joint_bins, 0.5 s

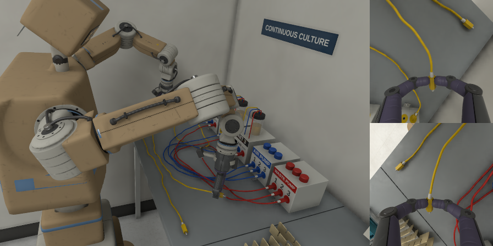R joints 114 8 -126 76 -75 31 103, 435 -220 69, -12 -15 -98, 64 75 -19, 5, tips 0 -14 130, 0 8 131. L joints 120 35 -136 84 -72 14 71, 456 435 75, 3 23 -97, -48 86 19, 7, tips 0 13 129, 0 -10 130. Torso joints 424. Base. Camera 86 -763 635, 34 82 -46, 94 -34 7

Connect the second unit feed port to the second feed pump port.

128 113 114 104 126 142 98 0 128 128 128 128 128 128 121 107 124 104 130 143 91 0 128 128 128 128 128 128 128 128 128 128
